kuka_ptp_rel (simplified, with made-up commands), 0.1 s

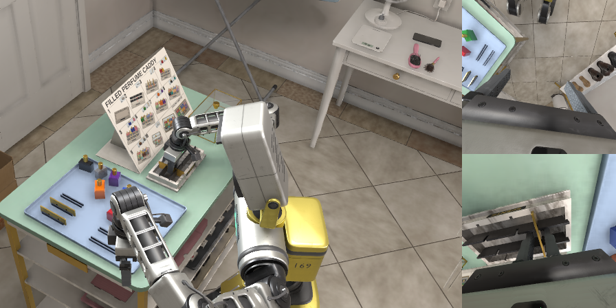R joints 113 110 -124 118 -107 77 -140, 285 -483 801, 12 -6 -99, 47 88 0, 21. L joints 134 36 -103 100 -53 98 -117, 380 136 1107, 0 0 -100, 0 100 0, 110. Torso joints 338. Base. Camera 297 901 2207, -11 -72 -69, -99 4 12

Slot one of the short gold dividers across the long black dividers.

R: PTP_REL {A1 0.00, A2 -0.09, A3 -0.04, A4 -0.05, A5 0.01, A6 -0.05, A7 0.05}
R: GRIP(28.3)
